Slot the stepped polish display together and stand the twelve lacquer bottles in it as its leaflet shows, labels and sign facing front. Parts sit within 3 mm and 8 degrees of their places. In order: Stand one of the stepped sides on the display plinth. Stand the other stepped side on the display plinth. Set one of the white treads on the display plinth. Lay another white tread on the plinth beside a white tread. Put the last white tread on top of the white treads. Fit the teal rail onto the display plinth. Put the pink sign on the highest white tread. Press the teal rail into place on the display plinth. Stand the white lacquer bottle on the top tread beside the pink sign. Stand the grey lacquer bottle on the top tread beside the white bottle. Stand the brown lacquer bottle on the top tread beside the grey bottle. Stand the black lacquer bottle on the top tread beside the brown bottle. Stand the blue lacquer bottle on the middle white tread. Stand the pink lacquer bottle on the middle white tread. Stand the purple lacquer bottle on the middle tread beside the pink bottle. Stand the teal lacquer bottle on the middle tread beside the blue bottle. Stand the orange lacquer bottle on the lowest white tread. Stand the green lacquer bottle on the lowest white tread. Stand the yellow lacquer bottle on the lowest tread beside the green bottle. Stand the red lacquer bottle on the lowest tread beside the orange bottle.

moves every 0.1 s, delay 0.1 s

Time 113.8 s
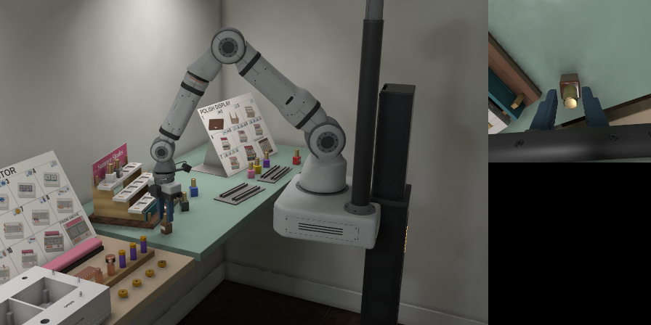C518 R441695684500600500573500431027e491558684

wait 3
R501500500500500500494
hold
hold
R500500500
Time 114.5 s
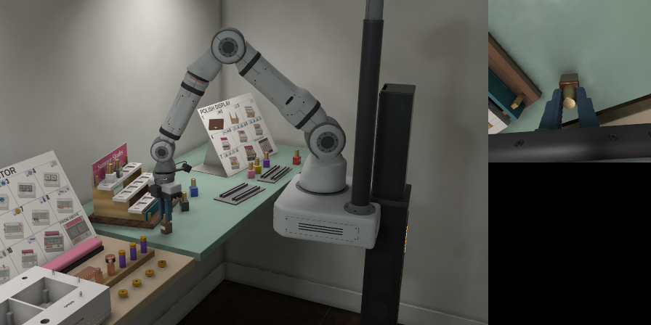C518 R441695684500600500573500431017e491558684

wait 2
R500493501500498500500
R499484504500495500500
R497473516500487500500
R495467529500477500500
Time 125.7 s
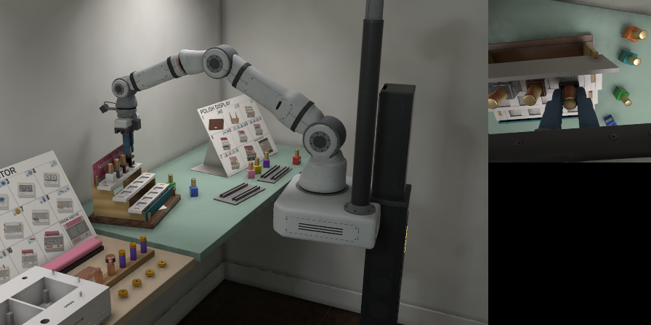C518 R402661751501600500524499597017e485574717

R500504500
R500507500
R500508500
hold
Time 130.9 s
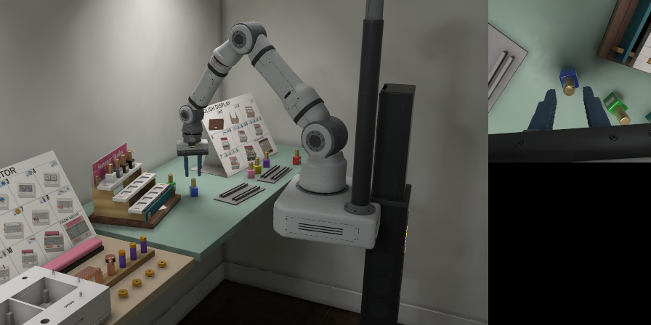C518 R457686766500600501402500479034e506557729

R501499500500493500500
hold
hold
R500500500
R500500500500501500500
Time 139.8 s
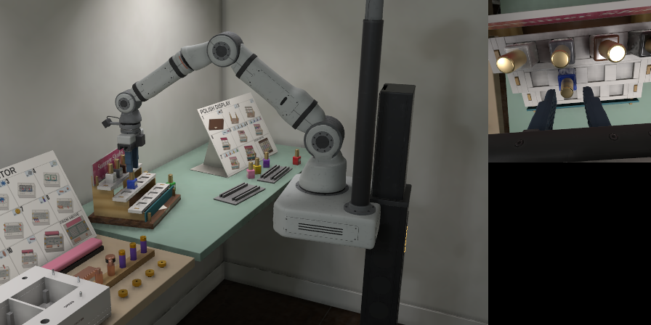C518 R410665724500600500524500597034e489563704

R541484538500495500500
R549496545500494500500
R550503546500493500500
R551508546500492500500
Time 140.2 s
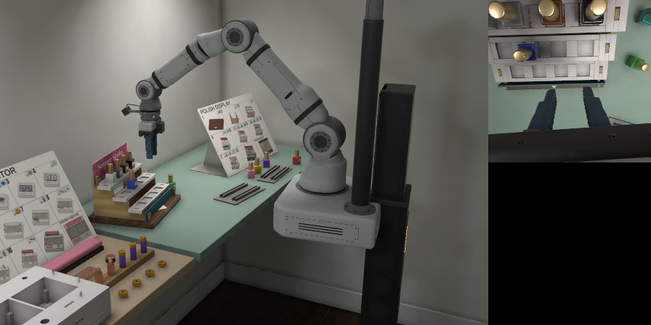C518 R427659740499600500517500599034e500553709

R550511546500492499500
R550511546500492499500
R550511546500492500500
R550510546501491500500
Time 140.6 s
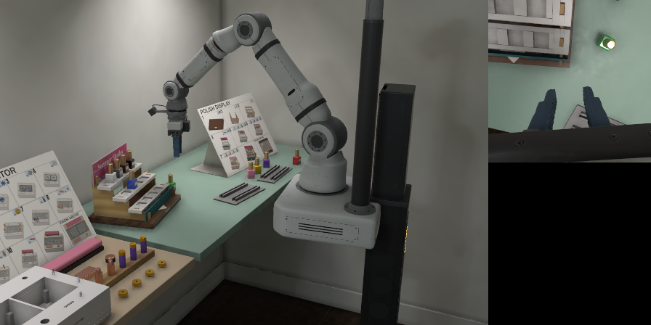C518 R447664758500600500505500600034e509549718

R550510546501491500500
R550511545501491499500
R550511546500492499500
R550511546500492499500
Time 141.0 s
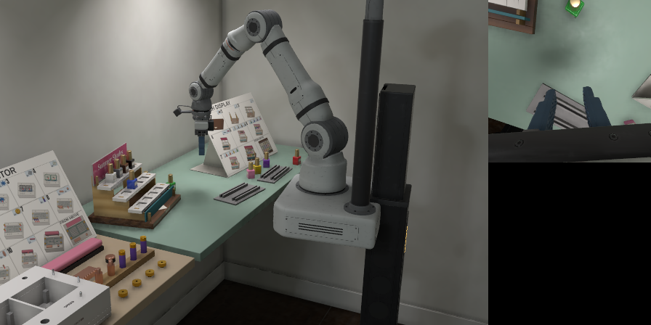C518 R467668776500600500493500600034e518548727

R549511546500492500500
R549511546501492500500
R550511546501492500500
R550512546501493499500
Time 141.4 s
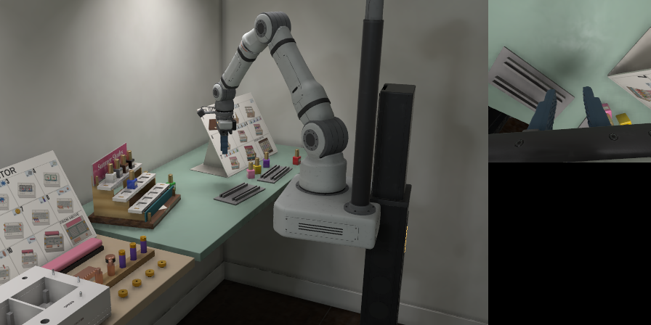C518 R487672795500600500482500598034e526550738

R549514545500494499500
R544519541500494500500
R538524535500495500500
R524525522
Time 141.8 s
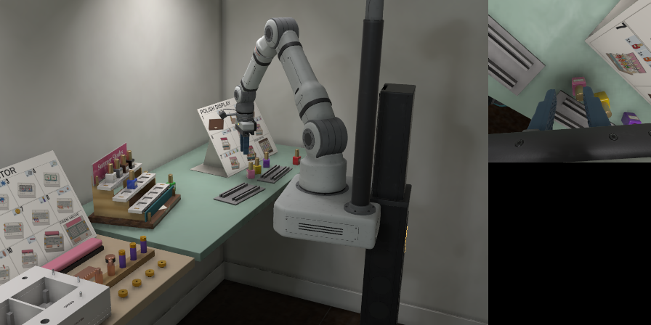C518 R506679812500600500473500596034e534555749

R511521510
R502512502
R500504500
hold
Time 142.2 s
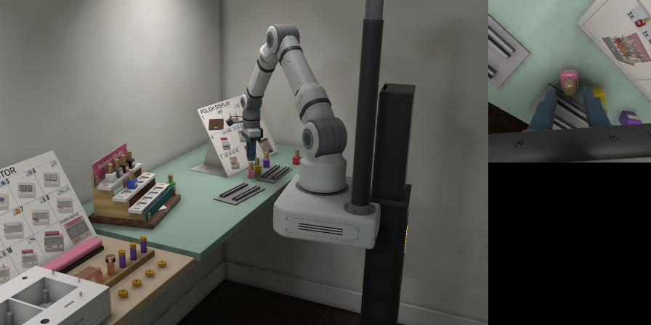C518 R511686817500600500472500596034e535561756

hold
hold
R500500500500508500500
R500500500500517500500
R500500500500531500500
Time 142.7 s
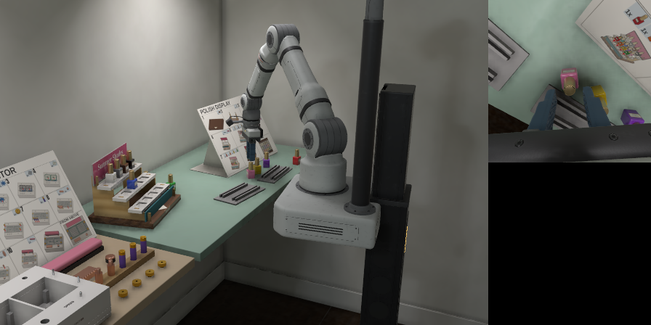C518 R511686817500600500478500598034e535561756

R500500500501542500500
R500500500500549500500
R500499500500551500500
R500499500500552500500
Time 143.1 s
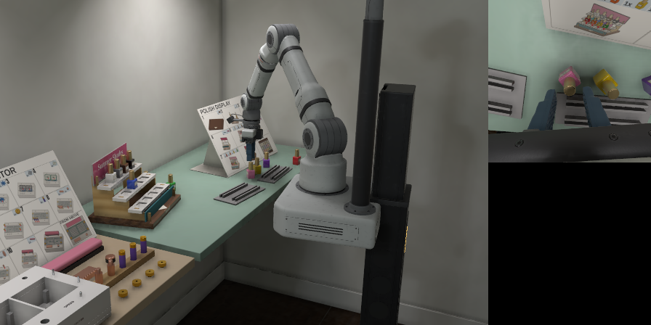C518 R511686817500600500535500594034e535561756

R500500500500552500500
R500500500500552500500
R500500500500552500500
R500500500500552500500
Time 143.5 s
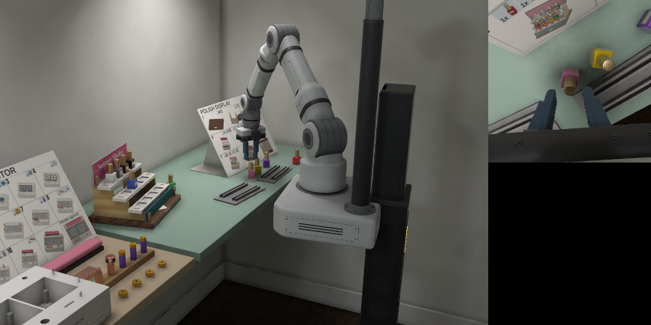C518 R511686817500600500588500547034e535561756

R500500499500552500500
R500500500500552500500
R500500500500552500500
R500499500500552500500
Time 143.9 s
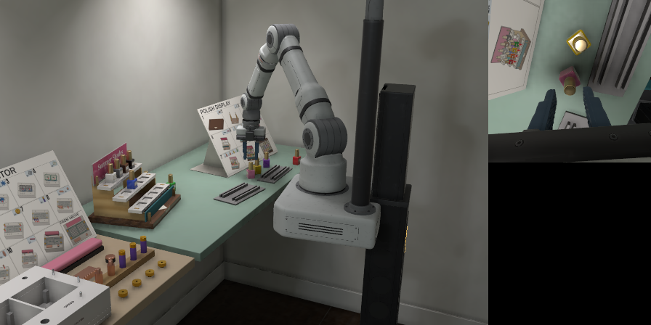C518 R511686817500600501597500476034e535561756

R500500500500552500500
R500500500500551500500
R500500500500548500500
R500499500500538500500
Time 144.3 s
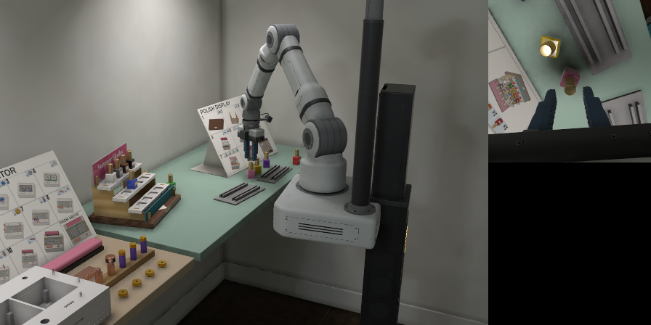C518 R511686817500600500558500419034e535561756

R500499500500526500500
R500500500500514500500
hold
hold
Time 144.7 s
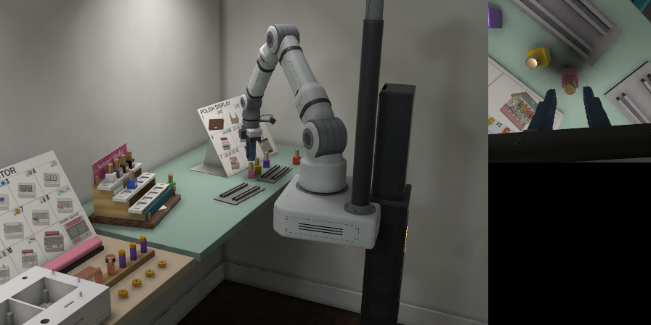C518 R511686817500600500529500404034e535561756

hold
R500504500
R500509500500500500500
R500515500500501500500
R500518499500502500500
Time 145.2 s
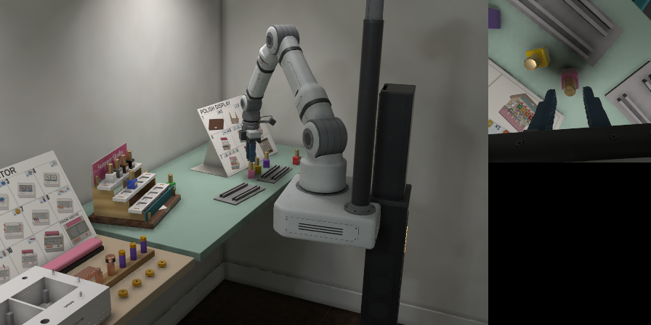C518 R511688817500600500529500404034e535562757

R500517499500502500500
R500513500
R500506500
hold
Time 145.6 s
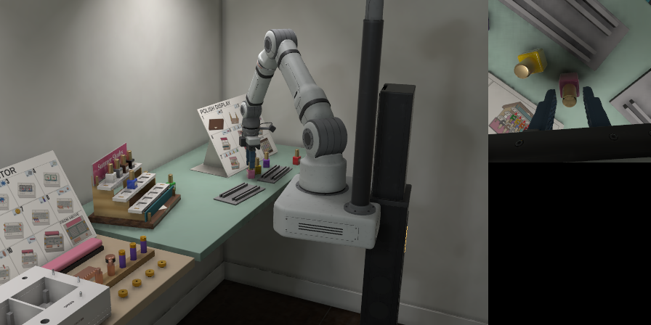C518 R511695816500600500527500404034e534566759

hold
R500500500500500500479
hold
hold
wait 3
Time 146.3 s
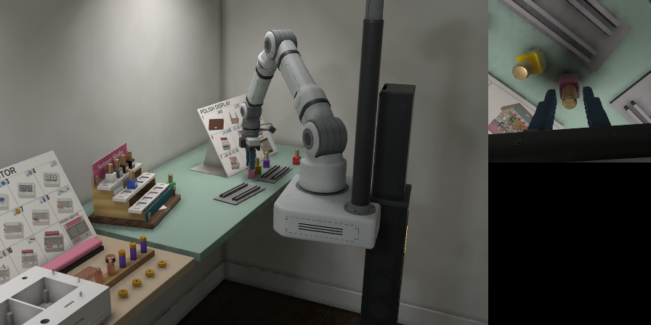C518 R511695816500600500527500404034e534566760

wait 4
R500499500500500500494
hold
hold
hold
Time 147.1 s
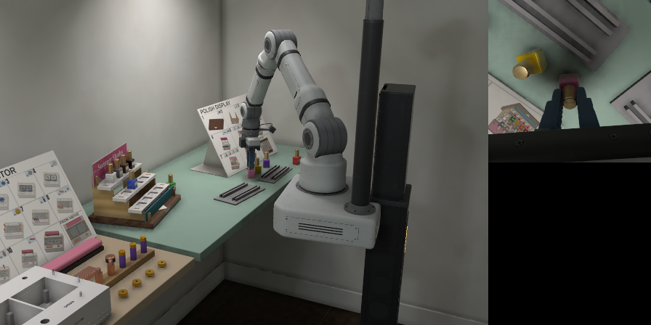C518 R511695816500600500527500404017e534566760

hold
R500493499500499500500
R497486497500497500500
R487477490500490500500
R474473482500483500500
R462474473500474500500
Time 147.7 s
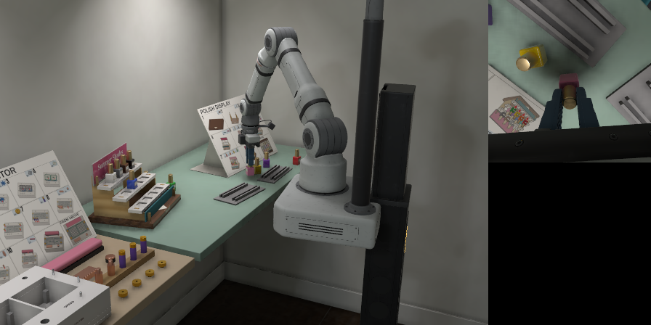C518 R509690815500600500532500405017e533563757

R455478467500468500500
R451482464500463500500
R449484463500460500500
R449486463499457500500
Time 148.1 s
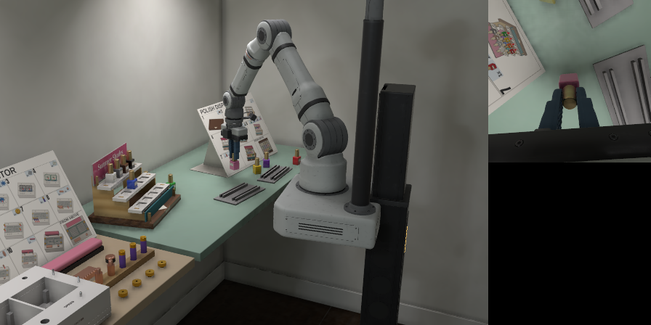C518 R492681803500600501568500427017e526556746

R450486463499455500500
R450486464499454501500
R450486463500453501500
R449486463500452500500
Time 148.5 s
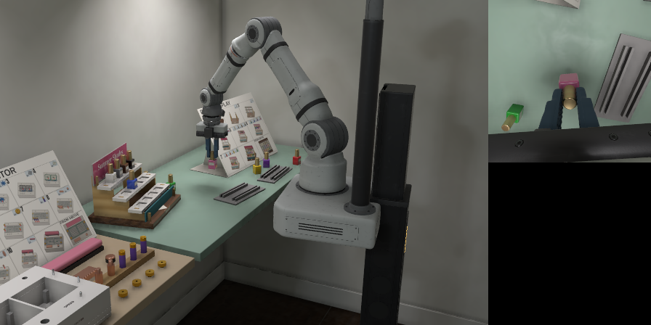C518 R471675788500600501598500480017e517554736

R449486463500452500500
R449485464499453500500
R450485464499455500500
R450486463500457500500
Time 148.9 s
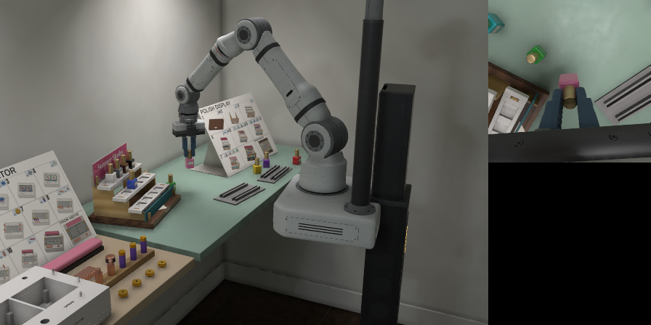C518 R450670773500600501589499545017e509554728

R450487463500459501500
R449488463500462501500
R451491464499467500500
R456500468499474500500
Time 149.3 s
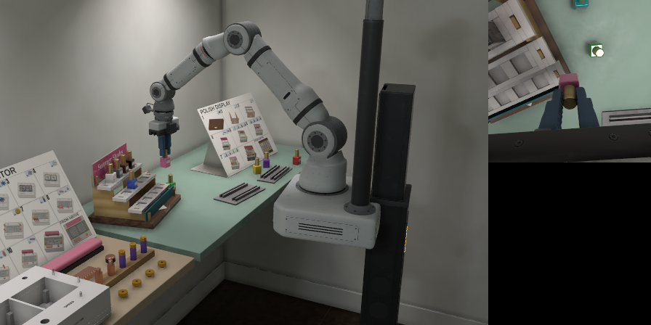C518 R430664758500600501551499586017e500557720

R465508475500481501500
R479513485500489501500
R491514494
R499510499
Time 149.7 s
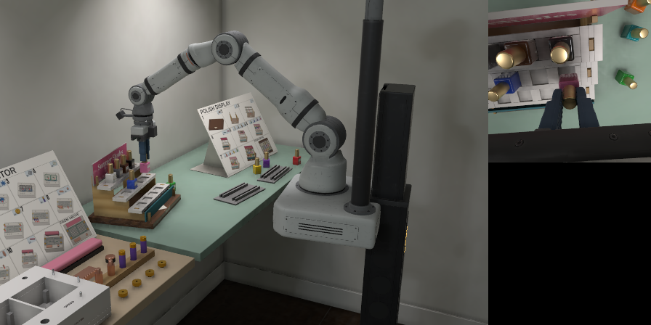C518 R415666748500600501524499597017e492564715

hold
hold
hold
hold
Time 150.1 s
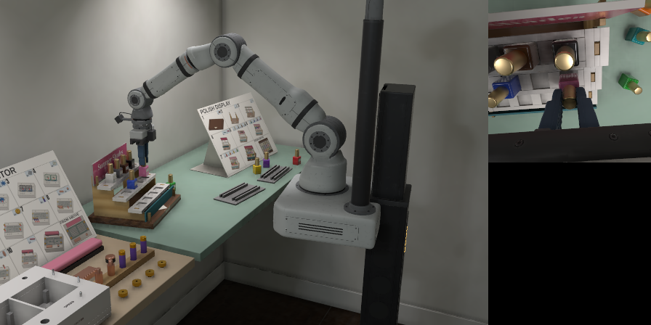C518 R415669747500600501523500597017e491565716

R500501500
R499502500
R499504500
R500505500
R501507500
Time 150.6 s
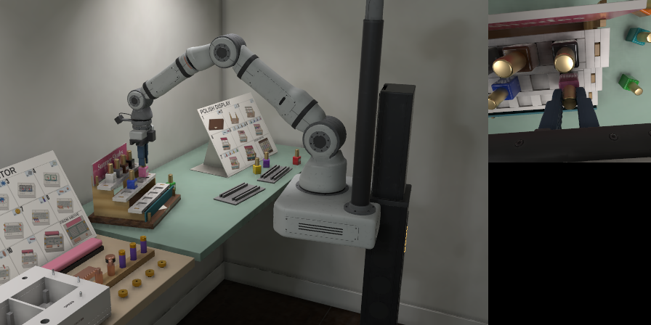C518 R415670747500600501523500597017e490566716

R501508500
R500506500
hold
hold
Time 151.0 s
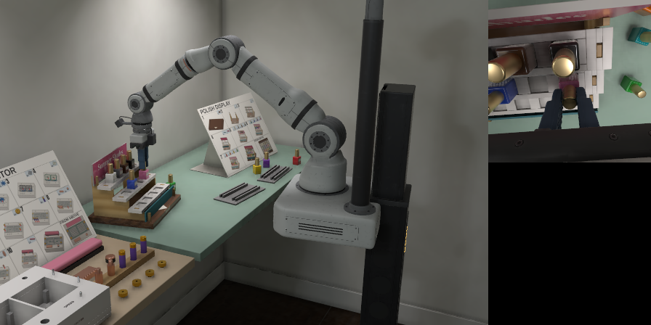C518 R415673747500600501524500597017e490567716

R500500500500500500517
hold
hold
hold
hold
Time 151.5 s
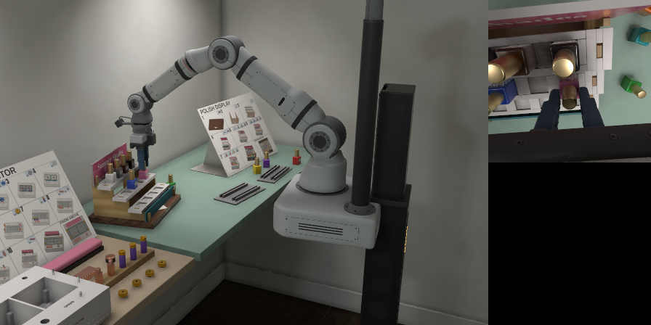C518 R415673747500600501524499597029e489567716

hold
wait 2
R500492500
R501483501
R507471506
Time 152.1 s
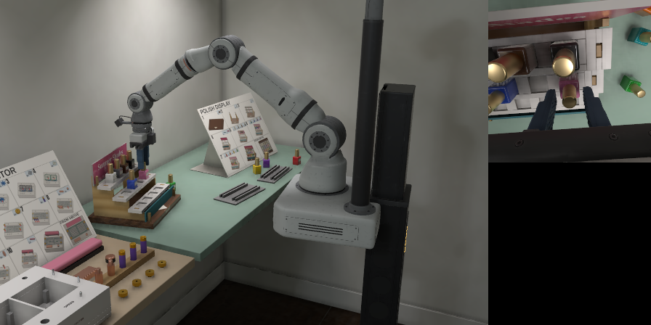C518 R415671748500600501524500597034e490567716

R515467513500499500500
R529472527
R541483539500498500500
R549495546500498500500
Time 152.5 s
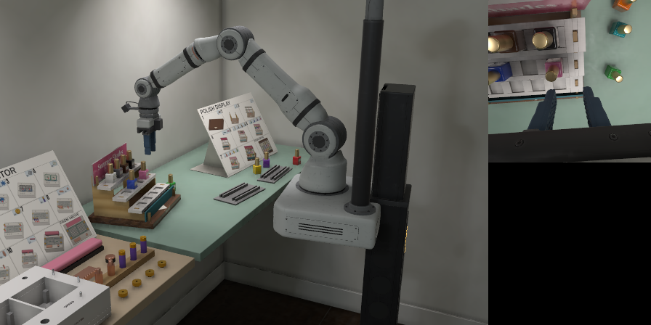C518 R423660755499600501523499597034e496560717

R551502547500498500500
R551508546500498499500
R550509546500497499500
R550510546500497499500
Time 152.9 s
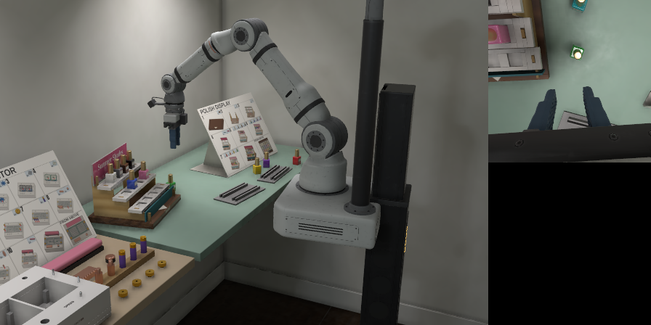C518 R443661774500600500519500598034e507554725

R550510547500497500500
R550509547501497500500
R550510547501497500500
R550509546500497499500
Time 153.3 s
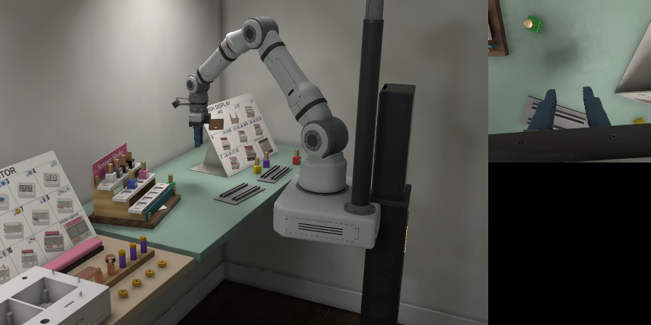C518 R463665793499600501515500599034e516554735

R550510546500497499500
R550510547500497500500
R550510547501497500500
R550509546501497500500
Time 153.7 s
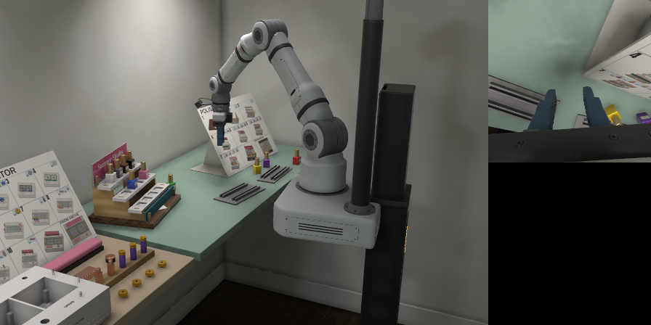C518 R484669811500600500511500599034e524556745

R550509546501497500500
R550510546500498500500
R550510547500498499500
R549511547500498499500
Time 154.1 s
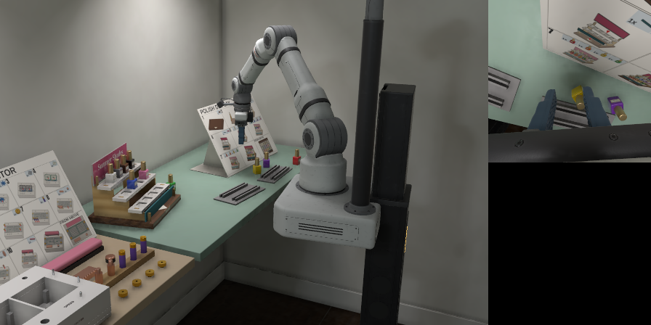C518 R504673830500600500507500600034e533562756

R548513546501498500500
R545519542501498500500
R539524536
R525525523
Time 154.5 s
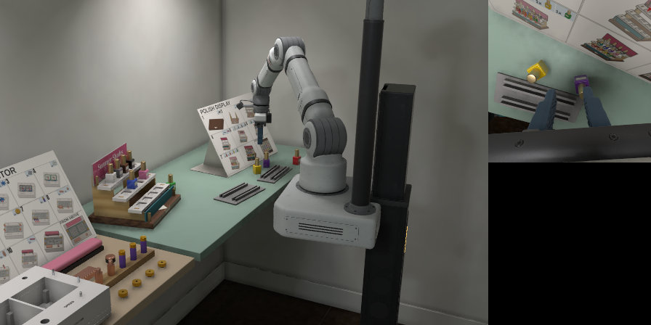C518 R523679847500600500504500600034e542573767

R511521510
R502511502
R500504500
hold
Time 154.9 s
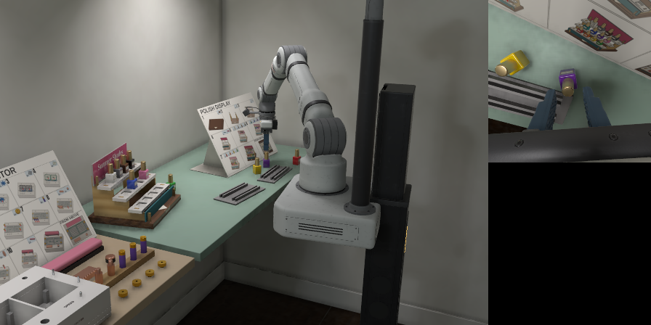C518 R528686852500600501504499600034e545581773

hold
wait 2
R500504499500498500500
R500509498500496500500
R500516498500494500500
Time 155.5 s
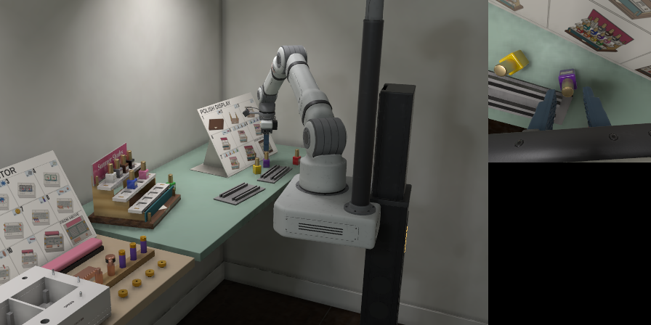C518 R528687852500600501502499600034e545581773

R500519498500493500500
R501518499500495500500
R501513499
hold
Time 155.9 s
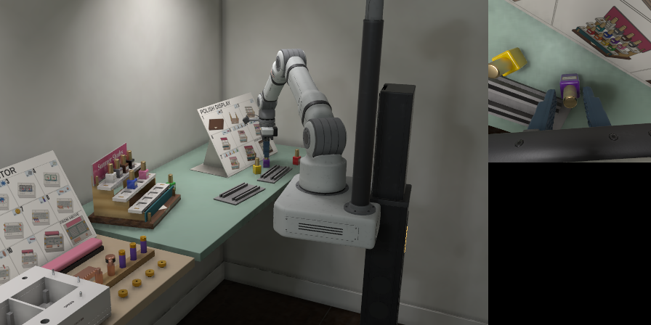C518 R528694851500600500495500600034e544584774

R500502500
hold
R500500500500500500479
hold
